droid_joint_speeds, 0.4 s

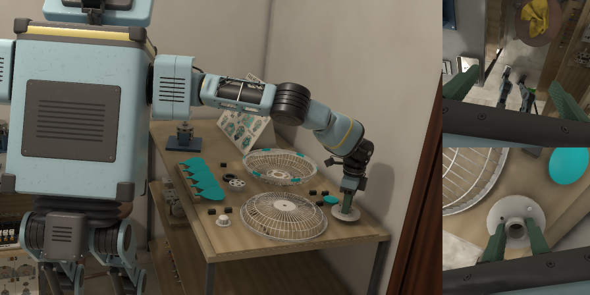R joints 104 114 -120 64 114 -57 -124, 62 -808 53, 1 0 -100, 91 -42 1, 33. L joints 92 43 -55 112 82 -114 78, 460 221 243, 0 0 -100, 26 -97 0, 110. Torso joints 437. Base. Camera -1245 -388 754, 93 0 -37, 2 -100 7

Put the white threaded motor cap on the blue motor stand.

[-0.41, 0.24, 0.69, 0.77, -0.33, -0.16, 0.42, 0.99, 0.00, 0.00, 0.00, 0.00, 0.00, 0.00, 0.00, 0.00, 0.000, 0.000, 0.000, 0.000]
